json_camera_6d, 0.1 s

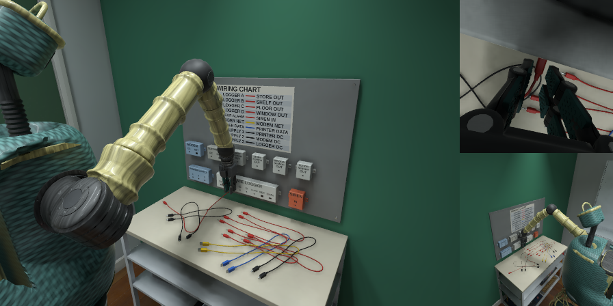R 1 189 1373, 9 90 42, 85 16 -51, 21. Camera 766, -2 -94 -34
{"arm": {"position": [0.001, 0.189, 1.373], "rotation": [0.527, -0.400, 0.750, 0.846, 0.158, -0.510], "gripper": 0.021}}

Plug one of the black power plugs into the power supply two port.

{"arm": {"position": [-0.001, 0.186, 1.370], "rotation": [0.527, -0.400, 0.750, 0.846, 0.158, -0.509], "gripper": 0.021}}
